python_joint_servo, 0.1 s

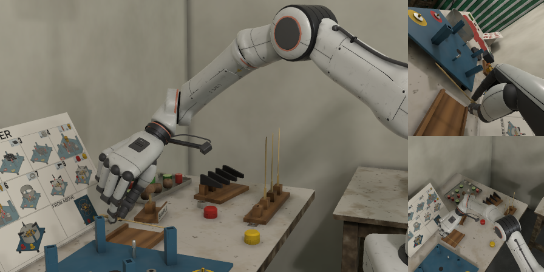R joints 41 55 67 30 83 -164, 696 -309 77, 36 3 -93, 35 92 16, 0, tips 21 52 177, 22 82 178, 9 62 95, -14 59 85, -30 58 77. Torso joints 530. Base. Camera 354 877 522, 12 -97 -21, -99 -12 0
arm.servo_j([0.715, 0.960, 1.168, 0.531, 1.448, -2.869])
arm.gripper.move(0.000)
arm.move_thumb(0.021, 0.052, 0.177)
arm.move_index(0.022, 0.082, 0.178)
arm.move_middle(0.009, 0.062, 0.095)
arm.move_ring(-0.014, 0.059, 0.085)
arm.move_little(-0.030, 0.058, 0.077)
torso.move(0.530)
base.move(0.000, 0.000, 0.000)

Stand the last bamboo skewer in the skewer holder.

arm.servo_j([0.759, 0.935, 1.235, 0.644, 1.442, -2.843])
arm.move_thumb(0.022, 0.057, 0.175)
arm.move_index(0.023, 0.076, 0.177)
arm.move_middle(0.009, 0.062, 0.096)
arm.move_little(-0.030, 0.058, 0.078)
